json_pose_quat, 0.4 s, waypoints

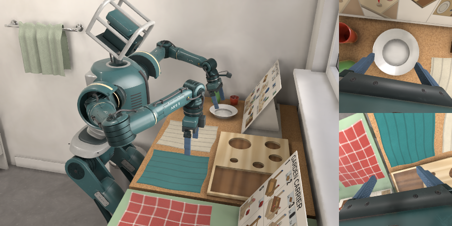R 405 -218 950, 0 0 -100, 0 100 0, 110. L 407 425 830, 32 -4 -95, -11 -99 1, 110. Base. Camera 642 -1289 1616, -26 86 -45, 96 29 0
{"right": {"position": [0.405, -0.218, 0.950], "rotation": [0.001, 0.000, -1.000, 0.000], "gripper": 0.110}, "left": {"position": [0.407, 0.425, 0.830], "rotation": [0.013, 0.985, -0.051, 0.165], "gripper": 0.110}, "base": [0.000, 0.000, 0.000]}

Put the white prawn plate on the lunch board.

{"right": {"position": [0.404, -0.219, 0.950], "rotation": [0.000, 0.000, -1.000, 0.000]}, "left": {"position": [0.406, 0.425, 0.831], "rotation": [0.012, 0.985, -0.051, 0.166]}, "base": [0.012, 0.008, -0.021]}
